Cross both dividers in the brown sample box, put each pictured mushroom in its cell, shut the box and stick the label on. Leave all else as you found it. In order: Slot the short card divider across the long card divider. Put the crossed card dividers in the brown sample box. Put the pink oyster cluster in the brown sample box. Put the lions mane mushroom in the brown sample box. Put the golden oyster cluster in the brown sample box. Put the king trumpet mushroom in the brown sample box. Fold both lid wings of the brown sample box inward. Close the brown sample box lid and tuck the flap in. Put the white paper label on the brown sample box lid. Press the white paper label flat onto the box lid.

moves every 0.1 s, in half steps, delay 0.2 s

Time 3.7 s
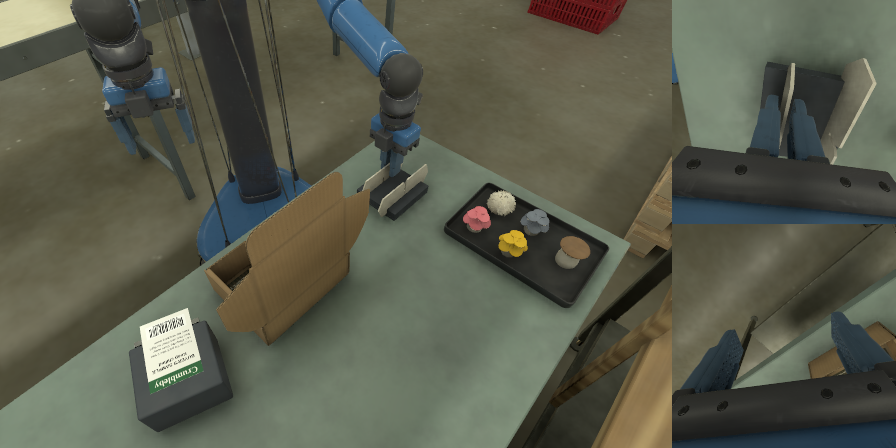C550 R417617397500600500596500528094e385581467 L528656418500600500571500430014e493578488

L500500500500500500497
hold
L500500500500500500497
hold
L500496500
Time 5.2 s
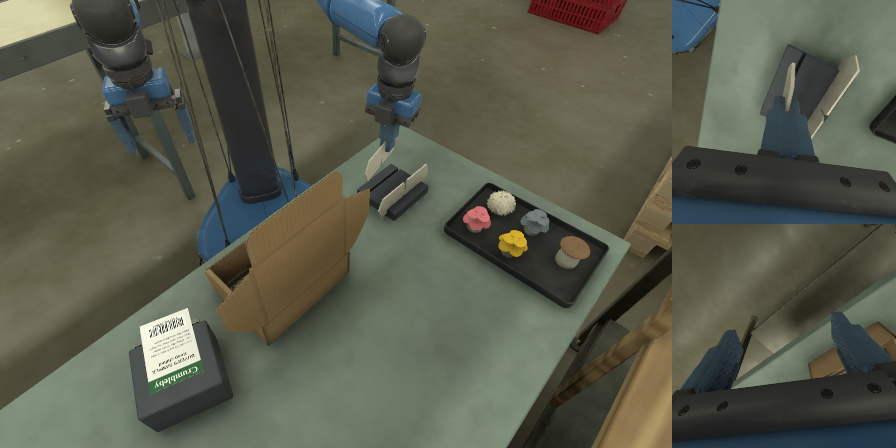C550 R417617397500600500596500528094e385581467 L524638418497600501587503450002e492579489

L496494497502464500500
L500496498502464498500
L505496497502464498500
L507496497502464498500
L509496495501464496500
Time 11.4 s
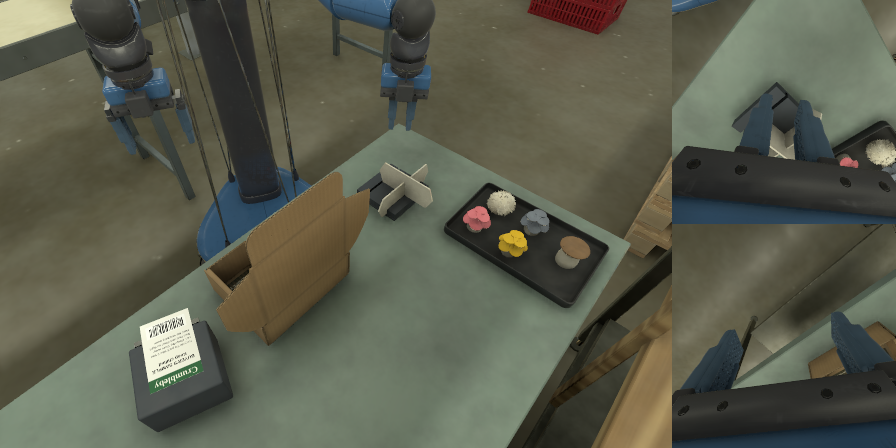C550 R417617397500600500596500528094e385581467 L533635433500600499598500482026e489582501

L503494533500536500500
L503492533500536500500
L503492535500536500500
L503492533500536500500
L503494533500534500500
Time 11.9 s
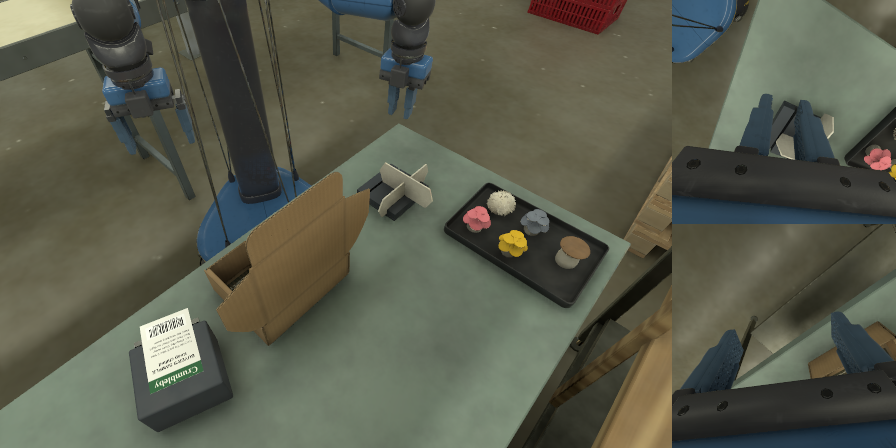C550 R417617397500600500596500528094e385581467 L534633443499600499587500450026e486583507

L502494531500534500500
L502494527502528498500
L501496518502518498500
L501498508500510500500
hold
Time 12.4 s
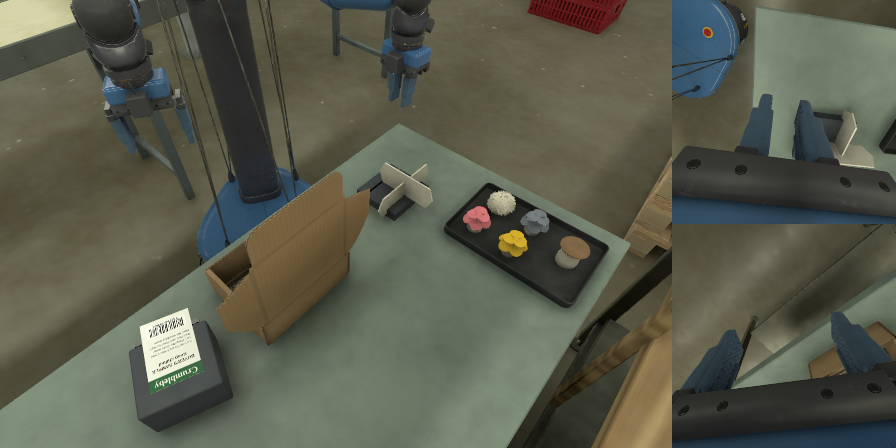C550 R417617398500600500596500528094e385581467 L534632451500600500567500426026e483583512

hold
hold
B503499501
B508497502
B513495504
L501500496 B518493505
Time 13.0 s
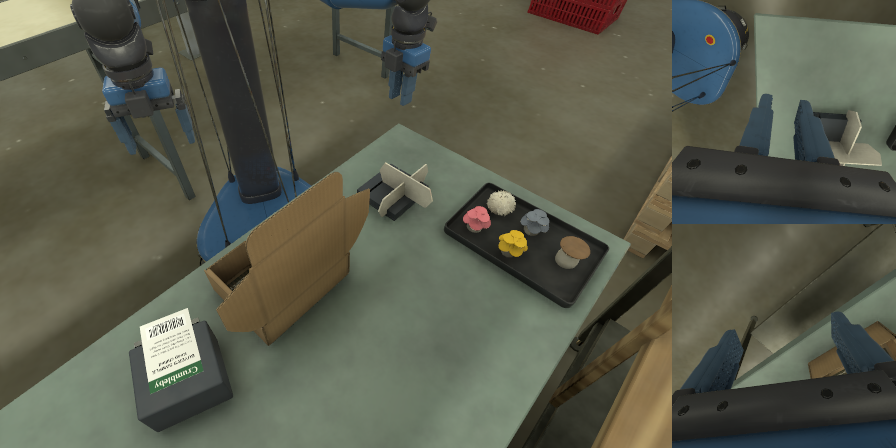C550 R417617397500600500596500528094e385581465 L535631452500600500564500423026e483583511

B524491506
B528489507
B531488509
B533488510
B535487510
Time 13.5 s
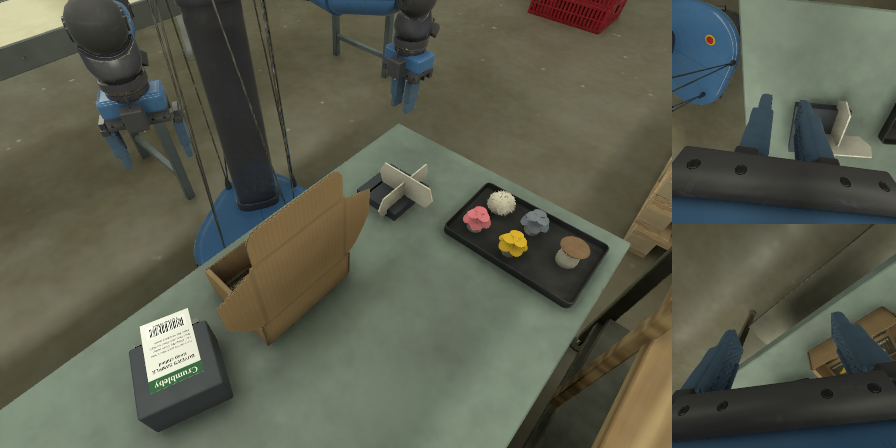C550 R419617384500600500595500530094e385581450 L535631441500600500565500424026e482583498

B536487510
B536487510
B535487510
B534487510
B532488509
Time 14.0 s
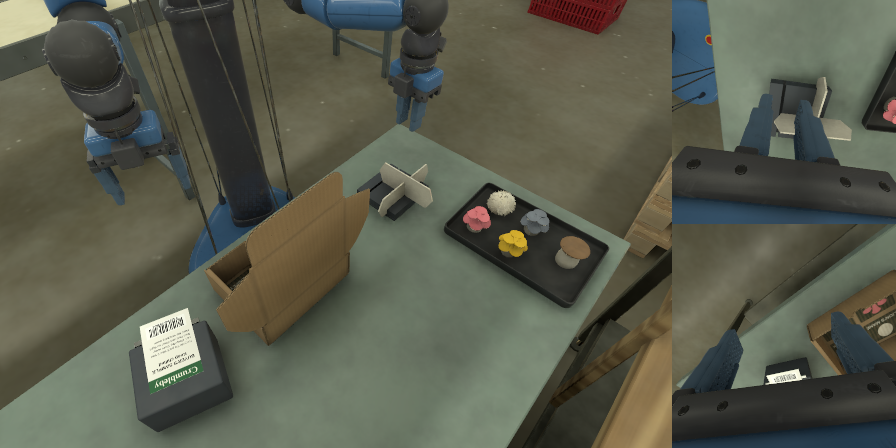C550 R423617365500600500594500533094e386581432 L537631426500600500568500427026e481583483

B529489508
B525490507
B521492506
B516494504
B511496503
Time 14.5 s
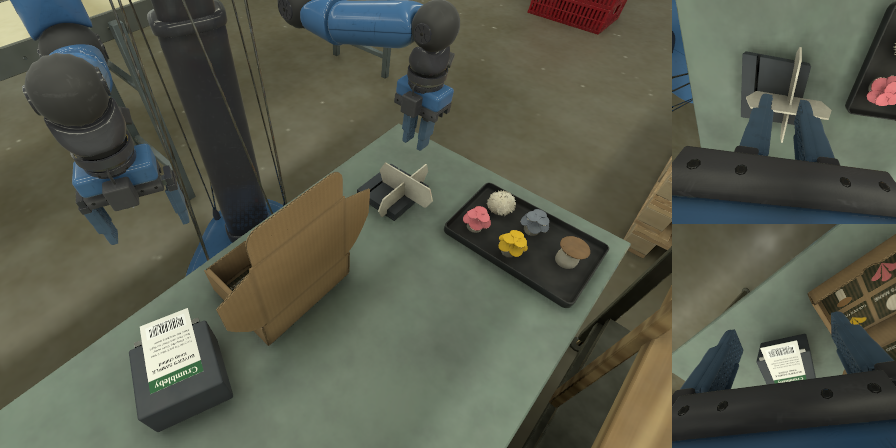C550 R426617346500600500593500536094e388581413 L538631412500600500571500429026e481583467

hold
hold
hold
hold
hold
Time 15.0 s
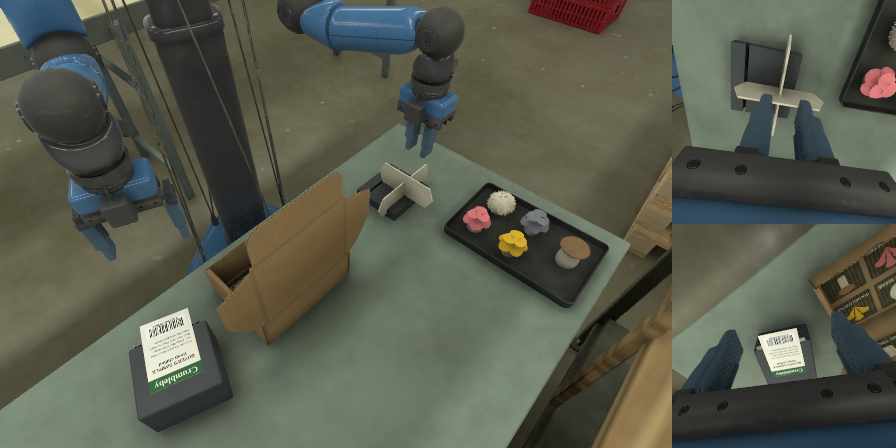C550 R428617341500600500593500537094e388581407 L539631408500600500571500430026e481583462

hold
L501504496500500500492
L500522498
L498544500
L498558502
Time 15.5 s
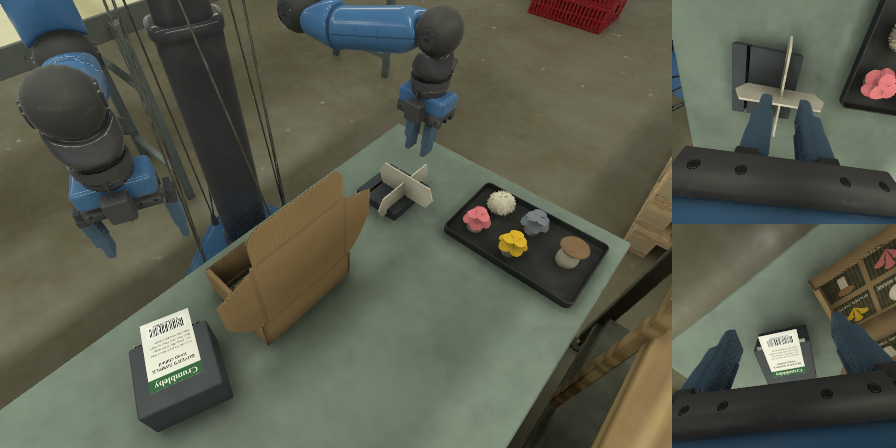C550 R428617341500600500593500537094e388581407 L539632408500600500571500430026e481583462

L500564500500500498500
L500556498
L498542498
L500532498
L500528500
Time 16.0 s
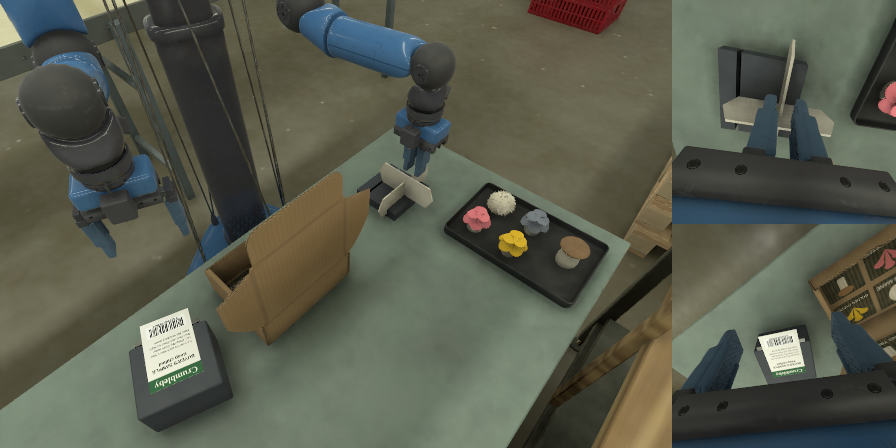C550 R428617341500600500593500537094e388581407 L539647408500600500571500430018e481583462

L500528502
L500524502
L500514500
L500504500
hold
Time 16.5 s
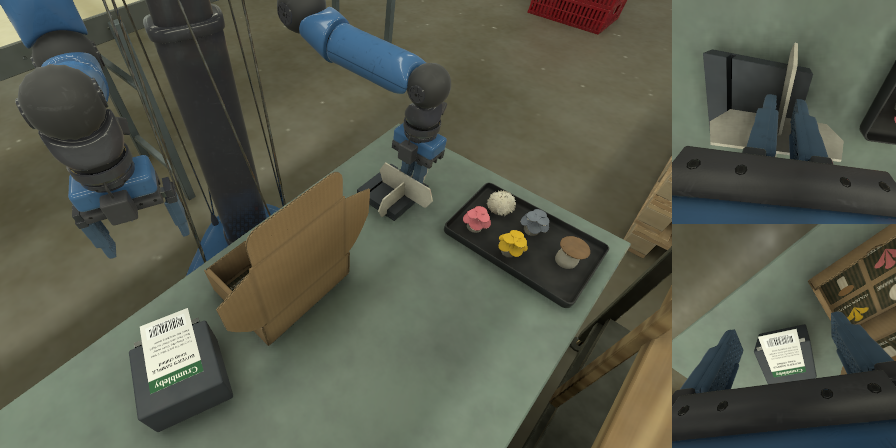C550 R428617341500600500593500537094e388581407 L539655408500600500571500430018e481583462

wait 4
L500498502
hold
hold
L500500500500500500496
hold
hold
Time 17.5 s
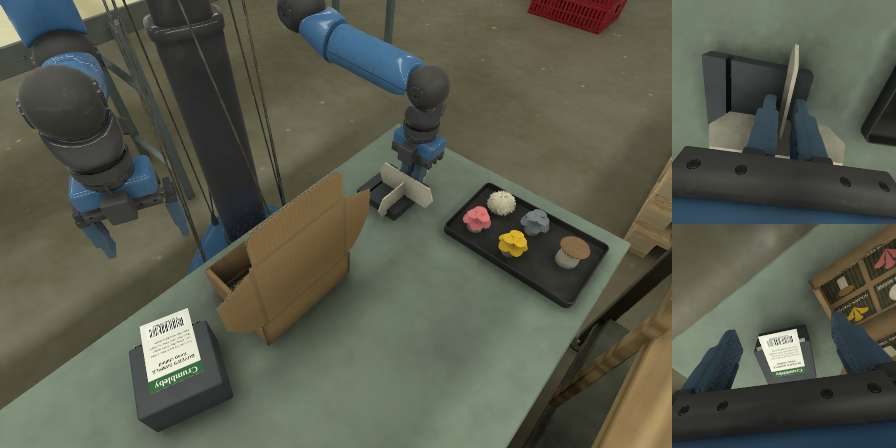C550 R428617341500600500593500537094e388581407 L539655408500600500571500430018e481583462

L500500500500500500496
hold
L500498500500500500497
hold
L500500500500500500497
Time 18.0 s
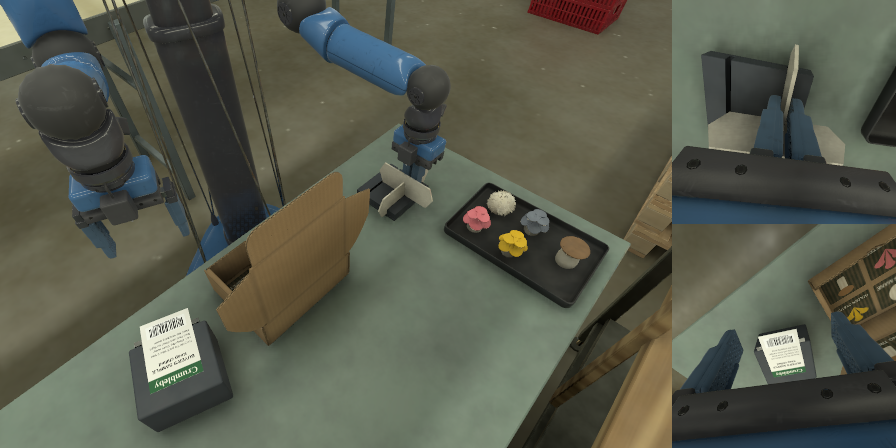C550 R428617341500600500593500537094e388581407 L539655408500600500571500430005e481583462

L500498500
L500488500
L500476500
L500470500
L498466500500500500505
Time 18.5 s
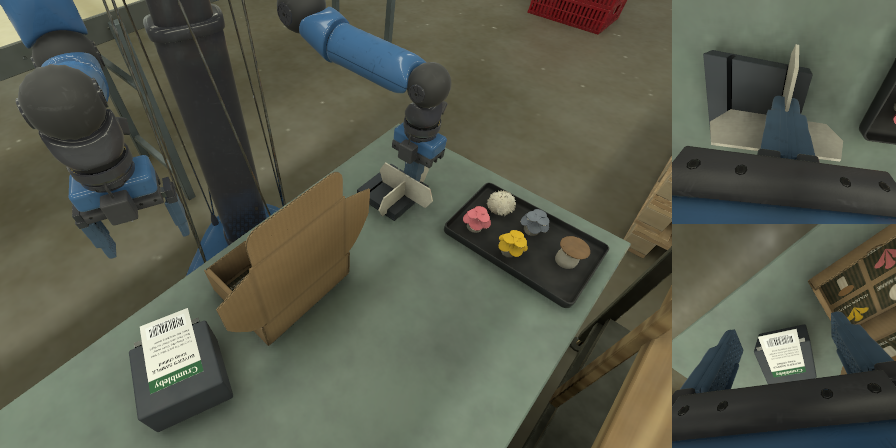C550 R428617341500600500593500537094e388581407 L539653408500600500571500430002e481583462

L488458498500500500505
L473450492
L446458482502502500505
L421470472
L410478465502502502500
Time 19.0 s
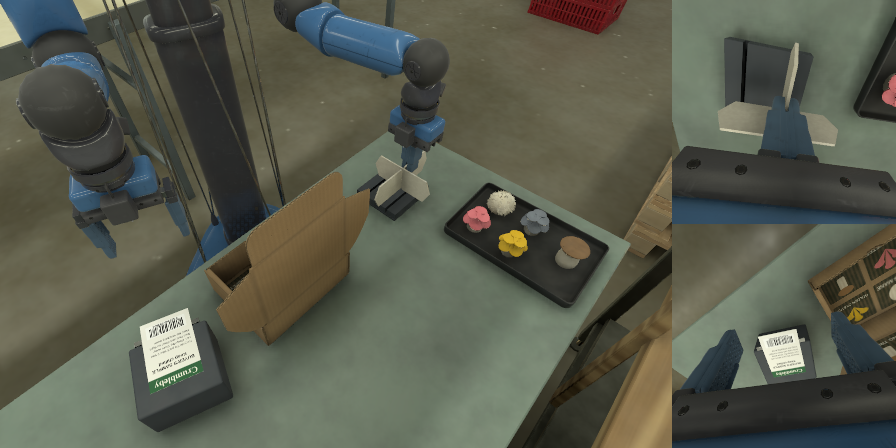C550 R428617341500600500593500537094e388581407 L535642406501600500571499430002e479583464

L409478458
L412480453499500504500
L415482445497500506500
L420484438495500507500
L421484434495498507500
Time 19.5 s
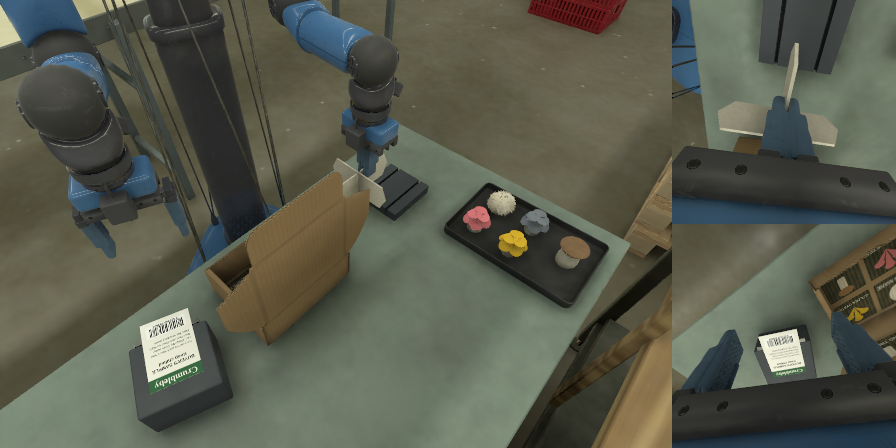C550 R428617341500600500593500537094e388581407 L510636395500600501570501429002e477583467

L423484430495496505500
L423488430495496505500
L424492428
L428496427498498502500
L439504422500498498500
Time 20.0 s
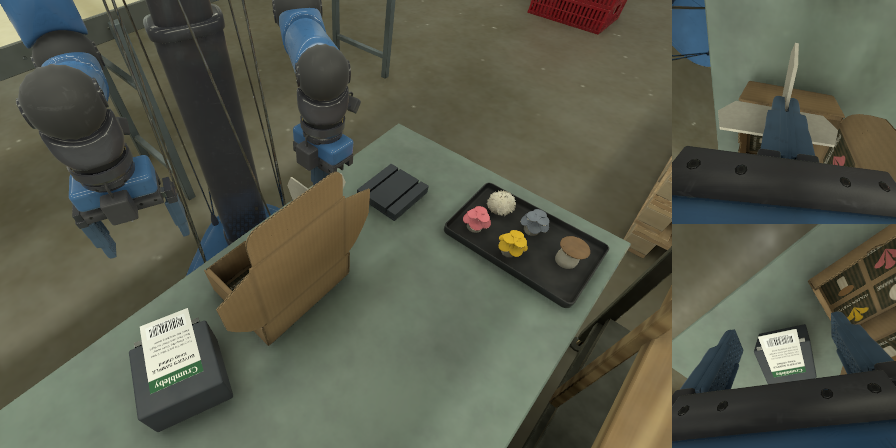C550 R428617341500600500593500537094e388581407 L489632377495600497572501430002e479583459

L451514420503500494500
L469516433505502495500
L485514451505502495500
L494506475
L497500493
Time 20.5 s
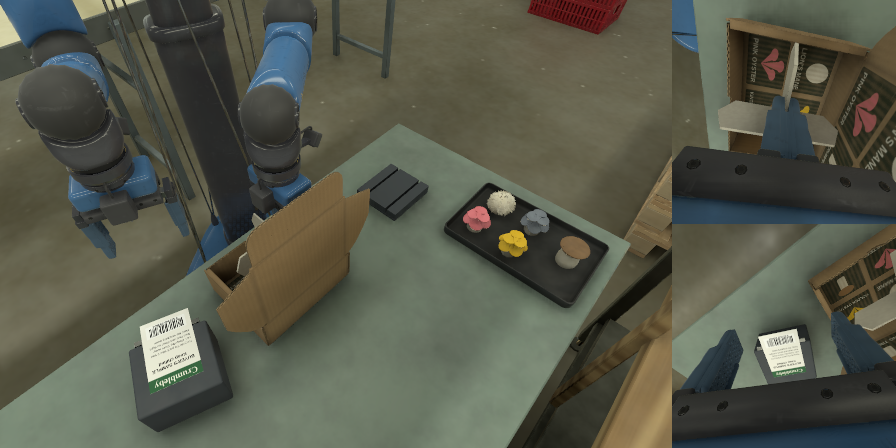C550 R428617341500600500593500537094e388581407 L476635358499600500572501430002e478580439

hold
hold
hold
hold
L500518500
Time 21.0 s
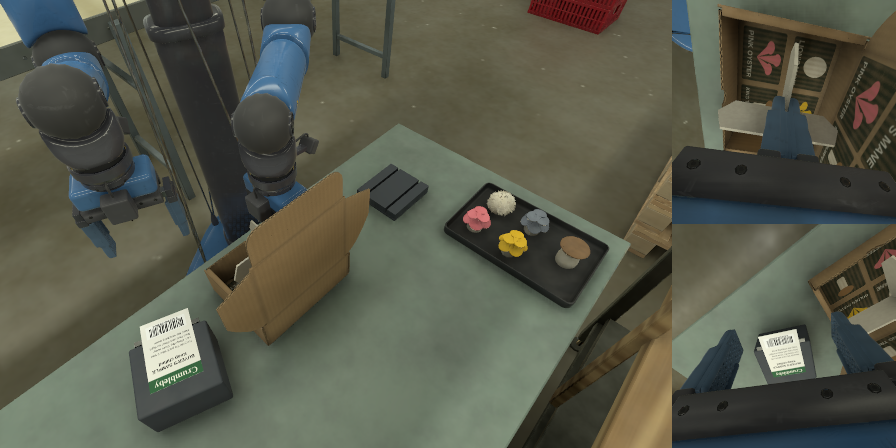C550 R428617341500600500593500537094e388581407 L475635356500600500572500430002e477578435

L500534500
L500540500
L500540500
L500542500
L500540500
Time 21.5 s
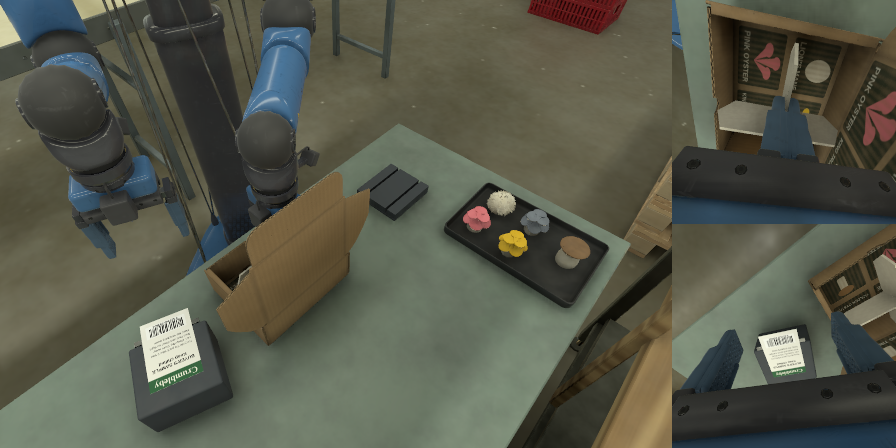C550 R428617341500600500593500537094e388581407 L475643356500600501572501430002e477578435

L500534500
L500530500
L500524500
L500518502
hold
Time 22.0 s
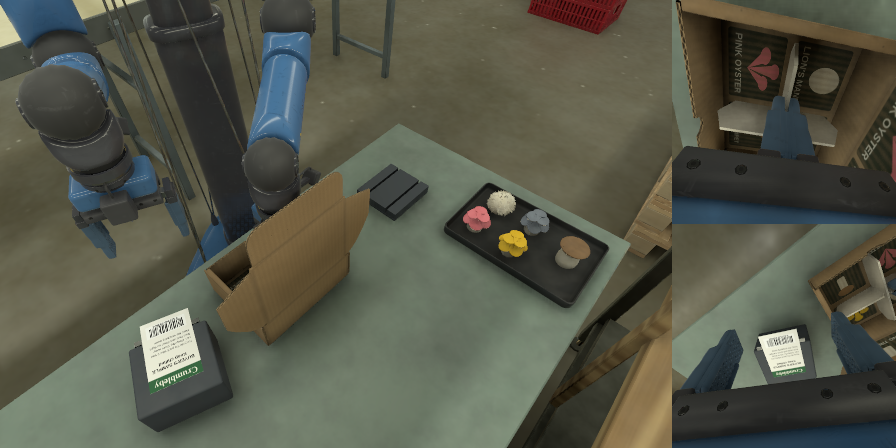C550 R428617341500600500593500537094e388581407 L475653355500600501572501430002e477578434

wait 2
L500500500500500500540
L500500500500500500540
L500500500500500500540
L500500500500500500540
L500500500500500500540
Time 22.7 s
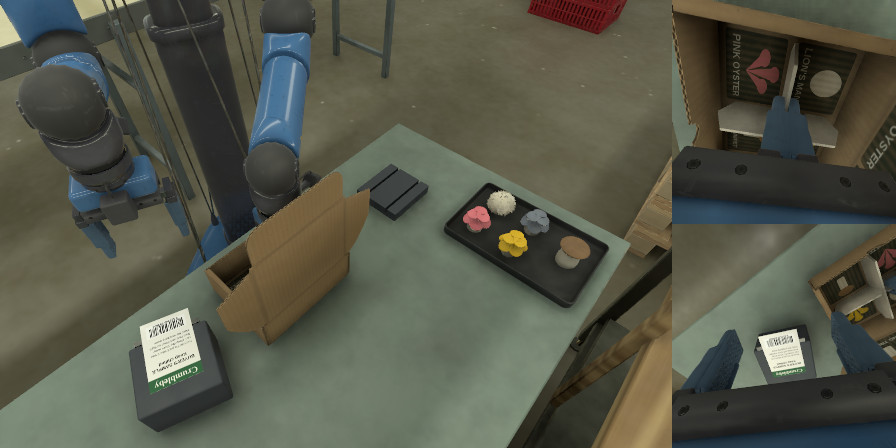C550 R428617341500600500593500537094e388581407 L475654356500600500572500430005e477578433

L500500500500500500534
hold
hold
hold
hold
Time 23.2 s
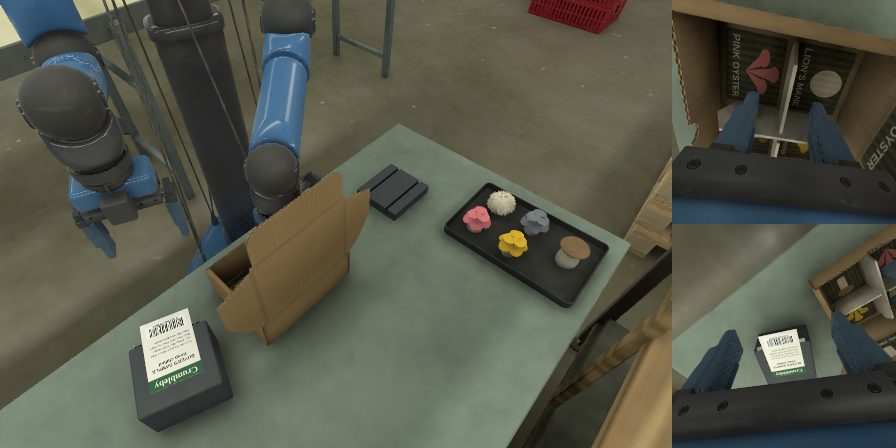C550 R428617341500600500593500537094e388581407 L475654356500600500572500430060e477578433

R496500497 L500494500
R483500481 L500472500
R467498463 L500450502
R452498444 L505436507498496498500
R443500435 L516436514496490497500
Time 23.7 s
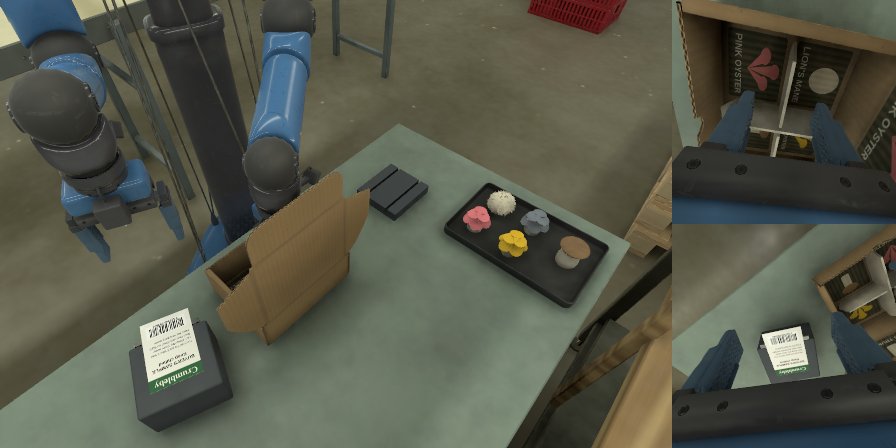C550 R424617337500600500593500537094e388581405 L475649356500600500572500430060e477578435

R450500444 L534460531494478497500
R465498461 L552486546492470497500
R483498481 L561500553491466495500
L561502551489464494500
L560502547489464494500
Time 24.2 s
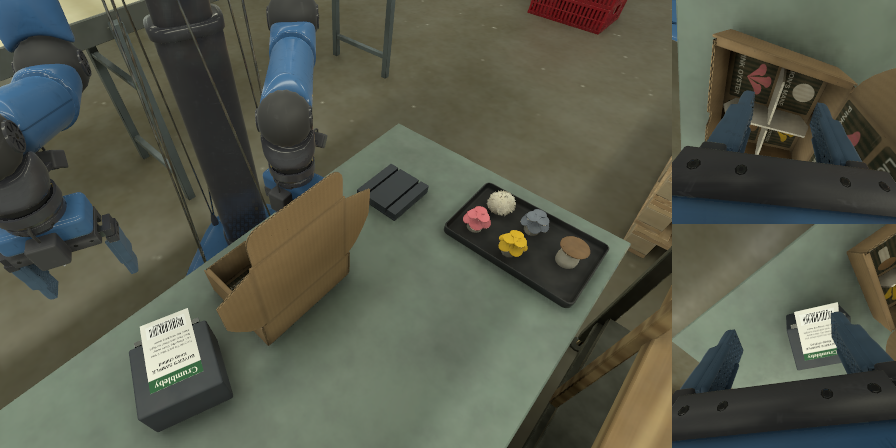C550 R413617324500600501593500537094e388579398 L484639363503600495583495444060e479581445

L557502541489464494500
L552502532489464494500
L549502527489466494500
L549502521489466494500
R500500500 L550502519489464494500
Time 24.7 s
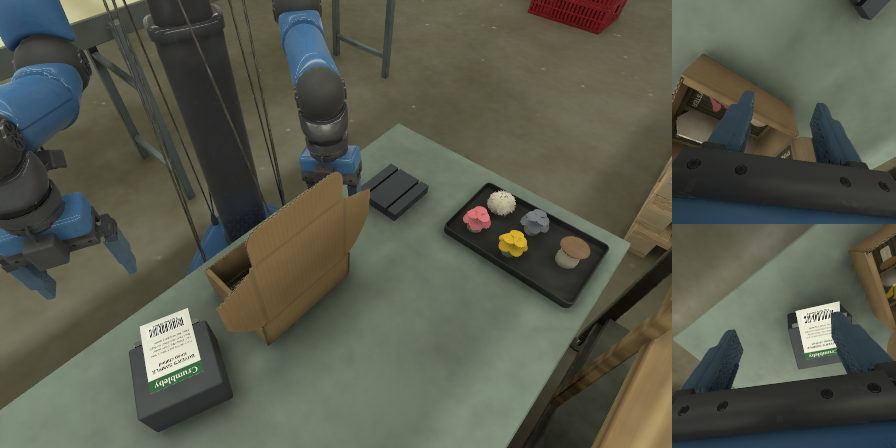C550 R413617325500600500593500537094e387579398 L500640375511598486596486477060e479583460

L548502519489464494500
L548502519489466494500
L550500517489466494500
L550502517489464494500
L550504515488464496500
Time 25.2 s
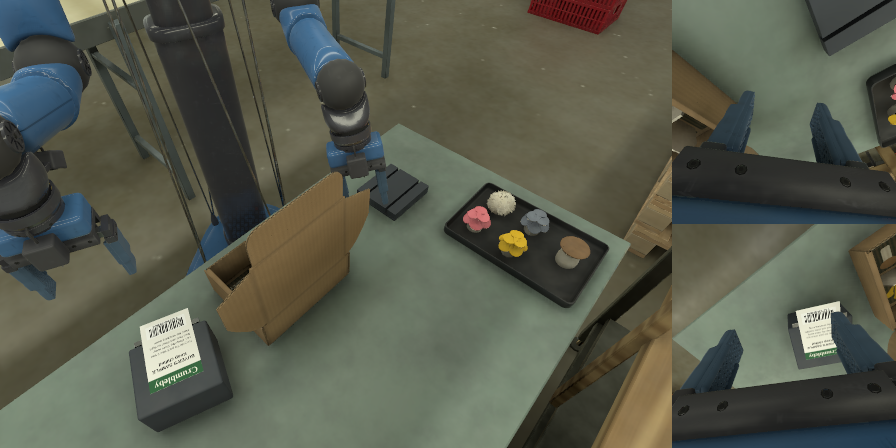C550 R413617325500600500593500537094e387579398 L515641381522596481597480515060e477583468

L552504516488466496500
L552502516489466494500
L552504516489464494500
L552504516488464496500
L553504514488466496500
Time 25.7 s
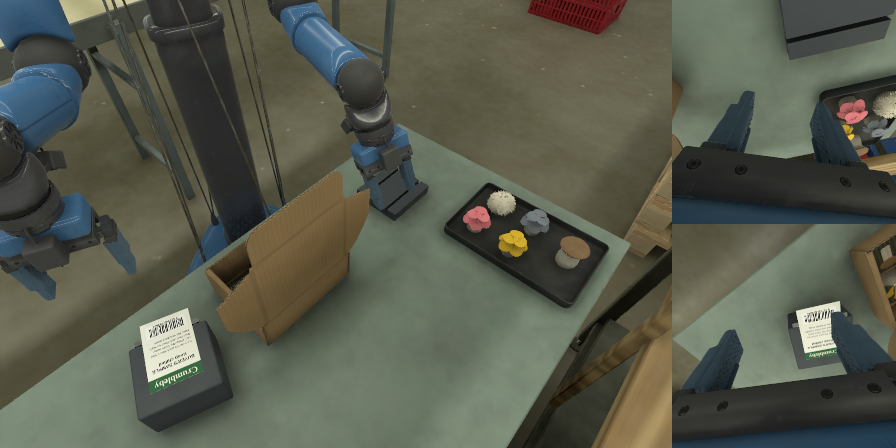C550 R413617325500600500593500537094e387579398 L528642384532593479587480546060e476583469

L553504512489466494500
L553504508489466494500
L552504506488464496500
L550504503486464496500
L548506501489466494500
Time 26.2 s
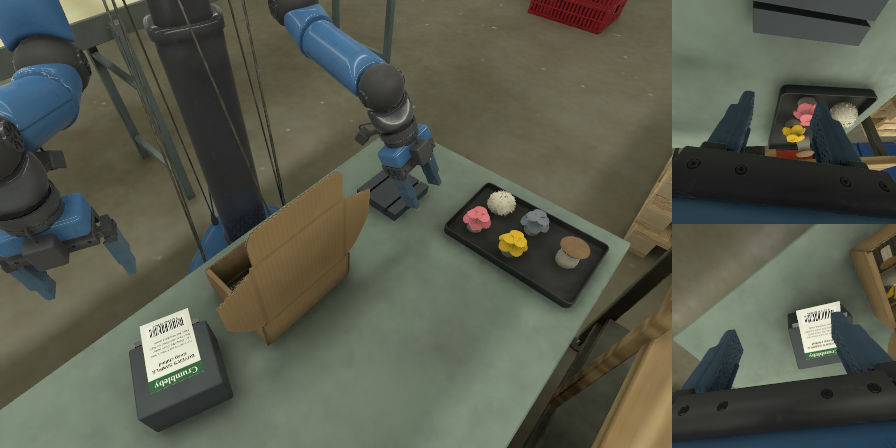C550 R413617325500600500593500537094e387579398 L542643387542589482566484574060e477583467

L547504497489466494500
L545504495488464496500
L544504490486464496500
L542506488488466496500
L538506487488468496500
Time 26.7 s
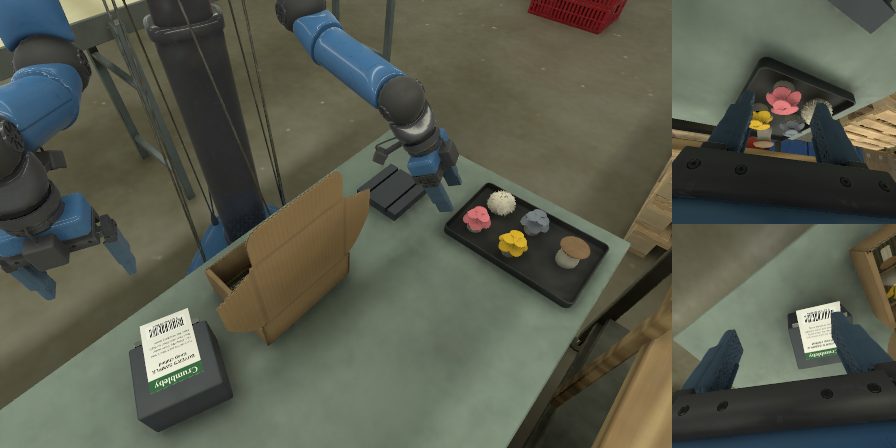C550 R413617325500600500593500537094e387579398 L556645387551585487536492593060e481583461

L530502488490474497500
L522502491494480497500
L511502496
L502500498498498500500
hold
